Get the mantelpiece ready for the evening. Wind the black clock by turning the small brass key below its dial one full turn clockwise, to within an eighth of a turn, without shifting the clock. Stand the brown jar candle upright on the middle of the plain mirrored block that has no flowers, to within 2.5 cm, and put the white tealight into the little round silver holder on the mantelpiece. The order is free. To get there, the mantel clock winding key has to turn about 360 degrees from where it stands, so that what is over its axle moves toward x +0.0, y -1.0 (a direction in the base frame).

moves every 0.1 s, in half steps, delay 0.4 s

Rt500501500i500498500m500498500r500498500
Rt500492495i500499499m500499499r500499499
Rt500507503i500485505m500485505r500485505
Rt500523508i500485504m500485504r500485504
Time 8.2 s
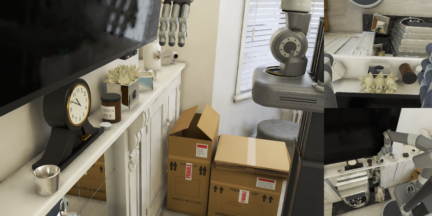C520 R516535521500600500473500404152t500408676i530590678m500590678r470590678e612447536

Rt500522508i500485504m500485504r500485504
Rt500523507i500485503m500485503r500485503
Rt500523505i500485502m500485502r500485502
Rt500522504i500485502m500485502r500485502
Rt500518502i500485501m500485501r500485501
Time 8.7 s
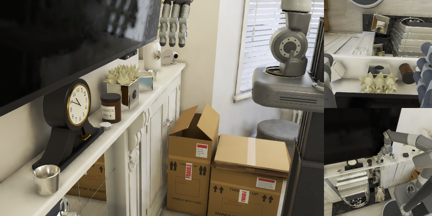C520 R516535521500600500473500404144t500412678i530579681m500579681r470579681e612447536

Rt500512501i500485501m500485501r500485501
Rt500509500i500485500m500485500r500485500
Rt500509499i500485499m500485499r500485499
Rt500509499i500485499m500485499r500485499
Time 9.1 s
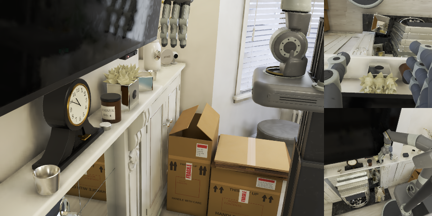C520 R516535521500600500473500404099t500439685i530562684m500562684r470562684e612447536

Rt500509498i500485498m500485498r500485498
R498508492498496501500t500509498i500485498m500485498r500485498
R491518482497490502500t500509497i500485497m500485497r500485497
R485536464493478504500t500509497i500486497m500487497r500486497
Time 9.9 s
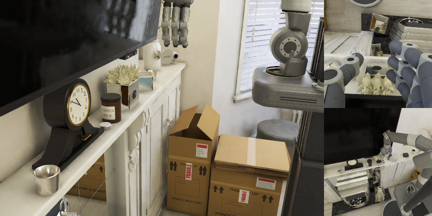C520 R515537519499600499476499403040t500462684i530526682m500526682r470526682e611447536

R468570428481464519500t500506497i500487494r500487494
R467570427479468523500i500487493r500487493
R465568428477472524500t500502499i500489494r500489494
R465562432480478524500i500492494r500492494
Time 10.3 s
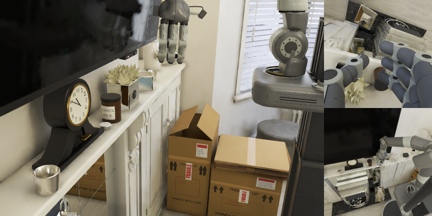C520 R509551505494599488505488401019t500473680i530509677m500515679r470509677e602447537

R466554437483484527500i500495495r500495495
R469544442487488529500i500497496r500497496
R472534447491490531500i500497496r500497496
R476528454494492532500i500497496r500497496
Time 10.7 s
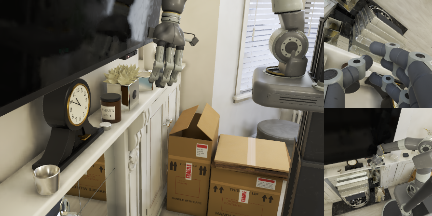C520 R501567488485595471532477408013t500479677i530494669m500515678r470494669e590450538

R477524458498494532500i500497496r500497496
R478520460501494532500i500498496r500498496
R480516460501496532500i500498496r500498496
R480512463502498534500i500498496r500498496
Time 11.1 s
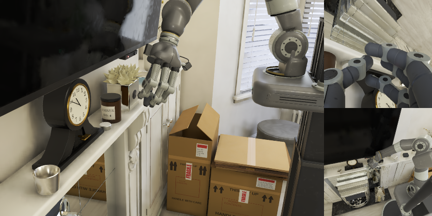C520 R494577475471587460547477415012t500479676i530488664m500515678r470488664e580453540

R481510465505498535500i500498496r500498496
R482508464507498534500i500498496r500498496
R482508464507500534500i500498496r500498496
R482508464508502532500i500498496r500498496
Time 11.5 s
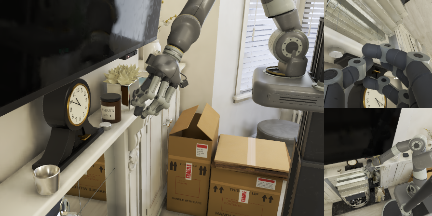C520 R489582466453578459555489417012t500479676i530485659m500515678r470485659e574456538

R482508464511504533500i500499496r500499496
R484506463515504533500i500499496r500499496e476528438
R486508462520506532500i500499496r500499496e476534430
R484506463524510532500i500499496r500499496e481538420
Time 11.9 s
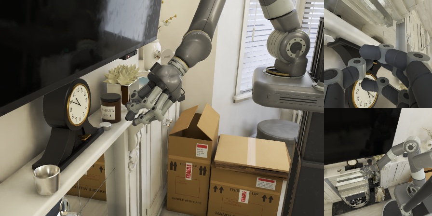C520 R484584458436566461557506418012t500479676i530483654m500515678r470483654e569459529

R485506460531512531500i500499496r500499496
R488506461533514527500i500499496r500499496
R490506461534516524500
R492504465536518520500
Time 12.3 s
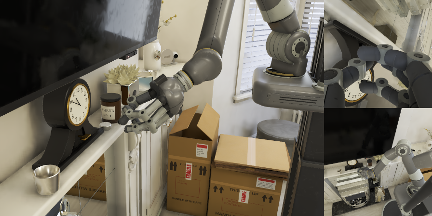C520 R480585450421553469550528418012t500479676i530481649m500515678r470481649e564465515

R492504465538520516500
R493504466541522513500
R494504468543524509500
R497504472538520505500
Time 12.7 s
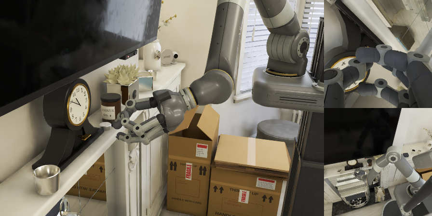C520 R477586442409540489534556425012t500479676i530480644m500515678r470480644e562474497

R499504479529516501500
R500500488517510501500
R500500496507504500500
hold
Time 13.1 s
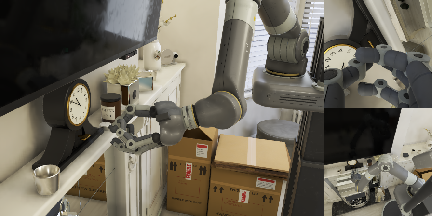C520 R475587435406531514518579442012t500479676i530480644m500515678r470480644e563486480

hold
hold
R495500503
R486502508
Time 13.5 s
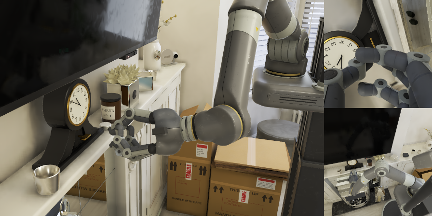C520 R475588432408528526513588453012t500479676i530480644m500515678r470480644e564493474

R470508516
R456512520
R453512522
R454512524
R464508518498500501500
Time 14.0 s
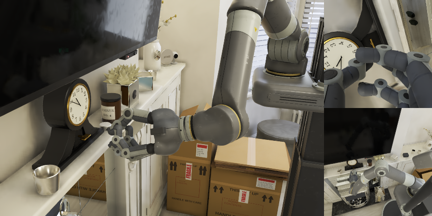C520 R473588433408528526513587453012t500479676i530480644m500515678r470480644e563494474

R472504512
R476502507
R478502506
R481500507
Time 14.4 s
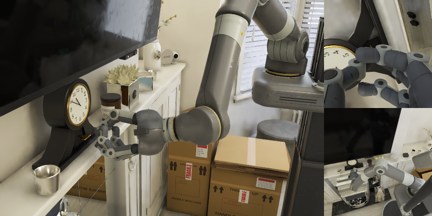C520 R463591438408528526513587453012t500479676i530480644m500515678r470480644e558497476

R485500507
R492500502
hold
hold
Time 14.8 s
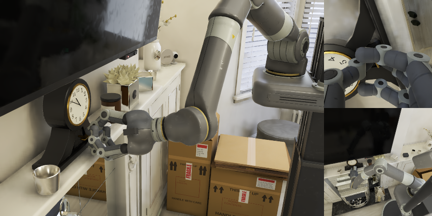C520 R458592440408527526512587453012t500479676i530480644m500515678r470480644e555498477

hold
Rt500514497m500487495
hold
Rt500515496m500487494
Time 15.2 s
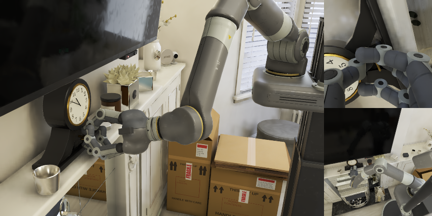C520 R455592441408527526512587453012t500479676i530480644m500515678r470480644e555499478

Rt500519493m500487494
hold
hold
Rm500485493
Rt500516493
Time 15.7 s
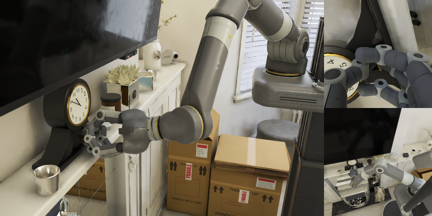C520 R455591441407527526512587453002t500486676i530480644m500510677r470480644e555499478

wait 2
R501502502483504503500
R499498503466510509500e497496507
R499498503442516517500
R501500502419522522500
R501500502411526524500
R501500502410528525500
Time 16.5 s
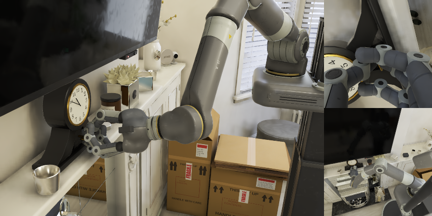C520 R455591441407527526510585449001t500487676i530480644m500512677r470480644e555498478

R501502502410528525500
R501502502410526525500
R500500500410526525500
R502500499411526524500
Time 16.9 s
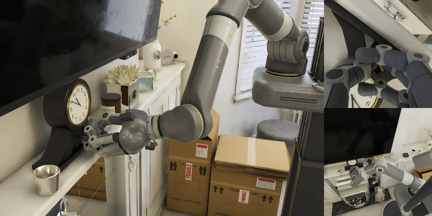C520 R455591441407527526489546412001t500488676i530480644m500513677r470480644e555498478

R502500499410526525500
R500500500410528525500
R500500500410528525500
R500500500410526525500
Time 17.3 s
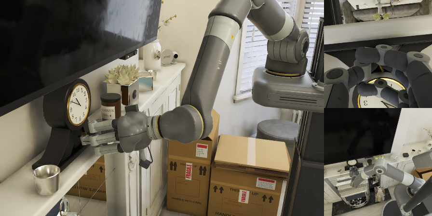C520 R455591441407527526467477408001t500489675i530480644m500513677r470480644e557498477

R500500500410526525500e502500499
R500500500410528525500
R500500500410528525500
R500500500410526525500
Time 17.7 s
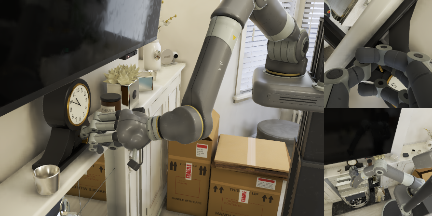C520 R455591441407527526463420453001t500488676i530480644m500513677r470480644e558498475

R500498500410526525500
R500498500411528524500
R500498500411528524500
R500498500410526525500
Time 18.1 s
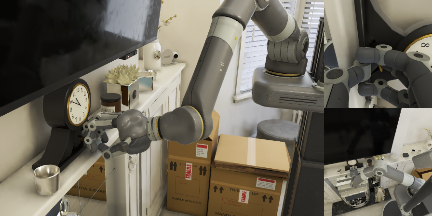C520 R455591441407527526479405522001t500488676i530480644m500513677r470480644e559498474

R501498502410526525500
R501498502410526525500
R499498503410528525500
R499498503410528525500
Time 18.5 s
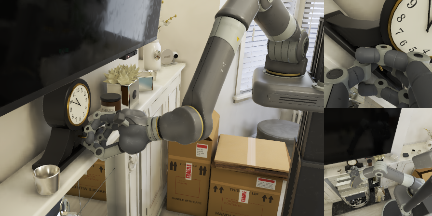C520 R455591440407527526505440580001t500489676i530480644m500513677r470480644e561498472

R501498502410526525500
R501498502410526525500e503498498
R499500503410526525500
R500500504410526525500
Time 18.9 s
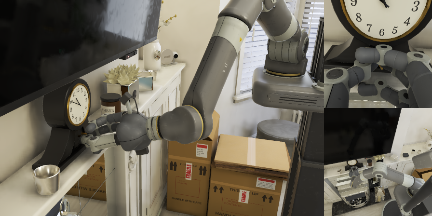C520 R455591440407527526529507595001t500489675i530480644m500513677r470480644e563498471

R502500503411526524500
R502502503409528523500e539506469
R502502503407528524500e573518443
R501502502425522520500e571524447
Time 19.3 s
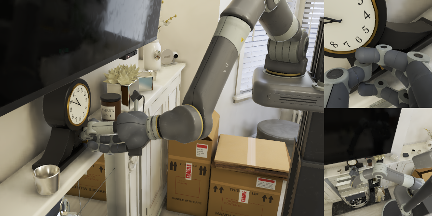C520 R455591440407527526537570561000t500490675i530480644m500513678r470480644e565498470

R501502502453514512500e551524461
R502504503471510506500e551530461
R502504503475508506500e567546452
R501502502480508505500e566552455
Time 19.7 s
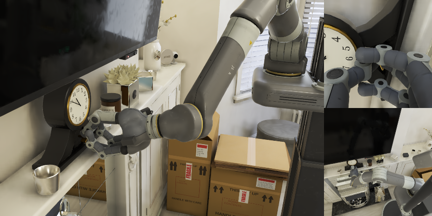C520 R455590441407527526526596493000t500490675i530480644m500513678r470480644e574499463

R500502500488504503500
hold
hold
Rt500492501m500503500
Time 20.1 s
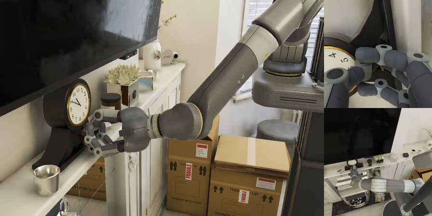C520 R455590441407527526517592465000t500490675i530480644m500513678r470480644e587506454

Rt500487501m500505500
Rt500486501m500506500
Rt500489501m500504500
Rt500497501m500499500
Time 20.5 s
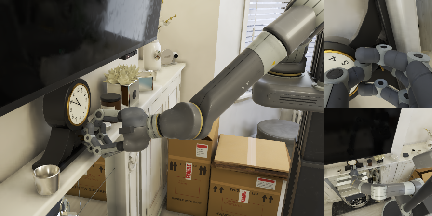C520 R455590441407528526515590459000t500490675i530480644m500513678r470480644e592510451

Rt500502501m500497500
Rt500506502
Rt500509501
R500500500t500510500
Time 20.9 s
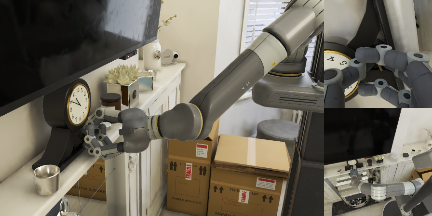C520 R455591441407528526516590459015t500480675i530480644m500518678r470480644e592510451

Rt500504499
Rt500499499
Rt500495497
Rt500492497
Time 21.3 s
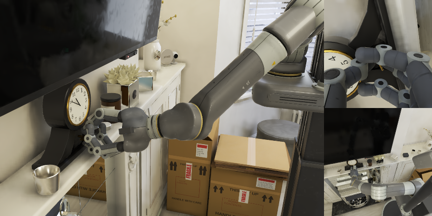C520 R455591441407528526516590460008t500484676i530480644m500516678r470480644e591510451

Rt500492497
R504498500506498499500t500497500
R512498500518496496500t500501502m500501501
R520496497534490491500t500503502m500501500
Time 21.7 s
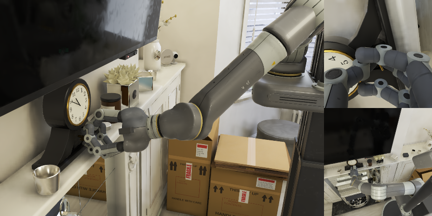C520 R455591441407528526516590460007t500486676i530480644m500516678r470480644e591510451

R529496494553484486500
R531494493567482482500t500502501
R526490493573480478500
R520488495575478477500
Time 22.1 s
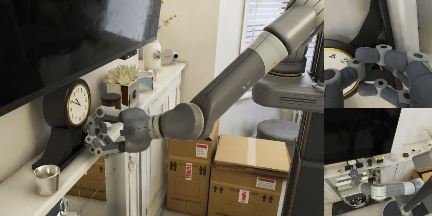C520 R456591441407527526518592466013t500480674i530480644m500516678r470480644e592509451

R520488497575478480500
R517490497562482483500
R511492495544488487500
R506496499525494491500
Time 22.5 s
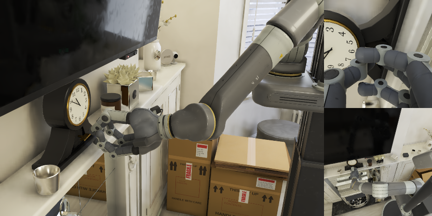C520 R463589439407527526532594515011t500483676i530480644m500516678r470480644e592503453

hold
hold
hold
R506500510504502500500t500490500i500545535m500509501r500545535
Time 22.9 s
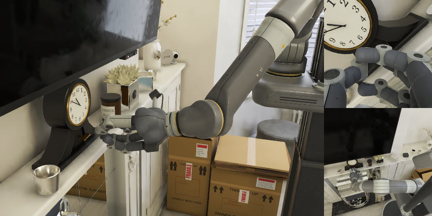C520 R466587438407527526538571560010t500483676i530480644m500516678r470480644e591499456

R513500525511504495500t500481500i500550534m500517501r500550534
R524500546521506492500t500475499i500554525m500519500r500554525
R530498568529510489500t500472499i500538506m500521500r500538506
R529498578537512487500t500479500i500524502m500520500r500524502
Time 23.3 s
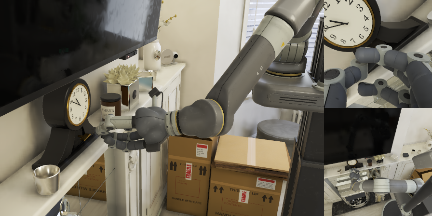C520 R466587438408528527538568563010t500483676i530480644m500516678r470480644e590498457

R526500585540512485500i500515501m500515500r500515501
R526500588542512484500t500494500
R524500589542514484500
R522500585541514482500
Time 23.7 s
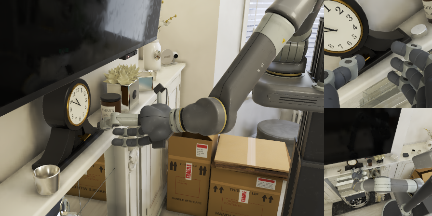C520 R471587448411528535545555570052t500460676i530535678m500536678r470535678e591495458

R519500577538512481500
R512498558529510487500
R509498537518508491500
R503500517
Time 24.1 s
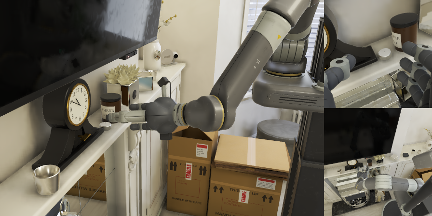C520 R477587467417525551556526579079t500448676i530550678m500550678r470550678e589492460

R500500504502502499500
hold
hold
R494502506
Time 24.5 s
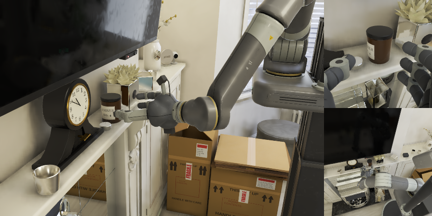C520 R481586481424521561563501578080t500448676i530550678m500550678r470550678e587492462

R486502511
R473504521
R463506532
R458508535
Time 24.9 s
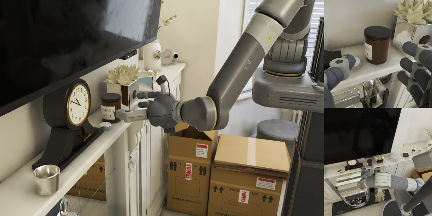C520 R481586481424521562564500577080t500448676i530550678m500550678r470550678e586492462

R458506535
R462506533500500500500
R463506532
R472506524
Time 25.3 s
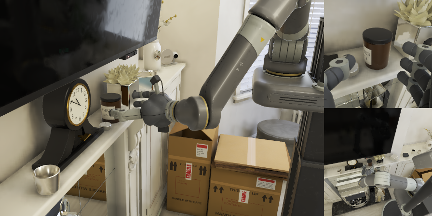C520 R475587486425521562564500577080t500448676i530550678m500550678r470550678e582494462

R482502516
R493500507
hold
hold
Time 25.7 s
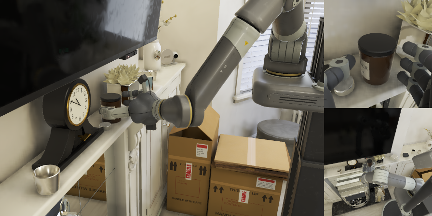C520 R466589493425520563564500577080t500448676i530550678m500550678r470550678e576496464

hold
Rt500505500i500495500m500495500r500495500
hold
Rt500505500m500495500
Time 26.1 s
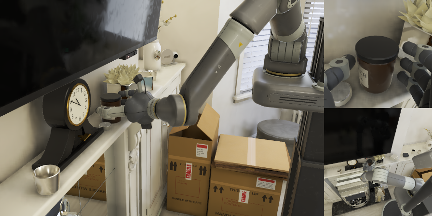C520 R464590495425521562564500577080t500448676i530550678m500550678r470550678e574497464

Rt500505500i500495500m500495500r500495500
Rt500505500i500495500m500495500r500495500
Rt500505500i500495500m500495500r500495500
Rt500499500i500494500m500495500r500494500
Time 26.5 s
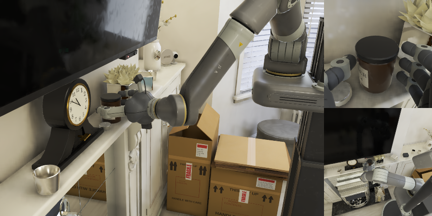C520 R464589495425521562564500577074t500450676i530547679m500547678r470547679e575497464

Ri500499500m500495500r500494500
Rt500504499i500498499m500498499r500498499
Rt500516498i500495499m500495499r500495499
Rt500526495i500489498m500491498r500491498
